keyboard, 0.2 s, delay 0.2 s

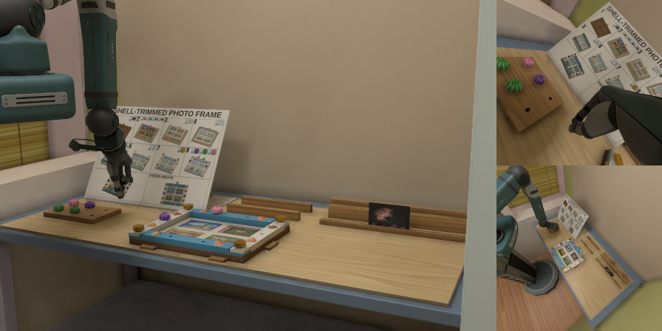R -350 371 1537, 2 100 -1, 19 1 98, 0, tips 15 40 125, 17 53 126, 7 44 74. Base. Camera 1259, 0 19 98, 100 1 0

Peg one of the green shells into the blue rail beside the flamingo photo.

> a42 f2 w11 q6 z23 thumb 0 -3 -1 index 0 3 -1
